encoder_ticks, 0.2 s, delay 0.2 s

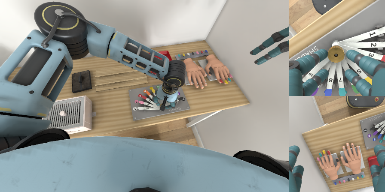R joints 3 132 11 108 -46 88 110, 385 -352 1163, 0 0 -100, 0 100 0, 112, tips 19 -66 131, 19 66 131, -19 66 131, -19 -66 131. L joints 98 2 -111 101 -85 68 171, 340 -68 883, -1 0 -100, 27 96 0, 28, tips 18 22 131, 19 -22 131, -19 -22 131, -19 21 131. Torso joints 698. Base. Head 6 63. Camera 116 5 1377, 45 5 -89, 11 -99 0
2078,3549,2170,3274,1523,3053,3301,112,19,-66,131,19,66,131,-19,66,131,-19,-66,131,3168,2067,783,3192,1084,2820,3990,28,18,22,131,19,-22,131,-19,-22,131,-19,21,131,698,0,0,2048,2118,2764

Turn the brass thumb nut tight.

2078,3550,2170,3273,1523,3053,3301,112,19,-66,131,19,66,131,-19,66,131,-19,-66,131,3165,2061,786,3187,1082,2824,3899,13,18,13,129,19,-8,127,-19,-9,128,-19,9,128,698,0,0,2048,2117,2764
